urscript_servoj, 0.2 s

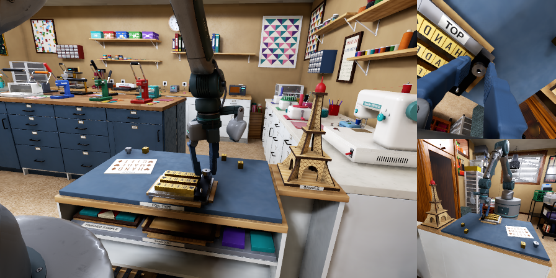R joints 4 37 111 -6 29 143, 554 -53 65, 5 -6 -100, 61 -79 7, 30. Torso joints 206. Base. Camera 11 -259 340, 89 35 -30, 38 -92 3
servoj([0.0774, 0.6511, 1.9305, -0.1066, 0.5070, 2.4963])
rq_move(170)
set_torso([0.206])
set_base([0.000, 0.000, 0.0000])

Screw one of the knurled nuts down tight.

servoj([0.0809, 0.6483, 1.9339, -0.0499, 0.4827, 1.9446])
set_base([0.000, 0.000, 0.0001])
